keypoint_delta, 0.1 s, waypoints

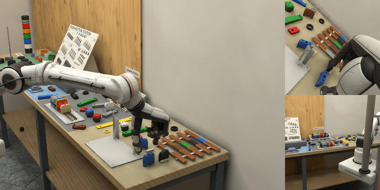R 17 663 1284, 0 100 0, 70 0 71, 40, tips 22 24 176, 22 109 178, 9 62 105, -14 57 93, -31 55 85. Base. Camera 1532, 0 34 94, 100 0 0

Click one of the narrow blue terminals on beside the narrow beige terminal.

R500503501498499496504499502t500500500i500500500m500500500r500500499l500500500 B500501500
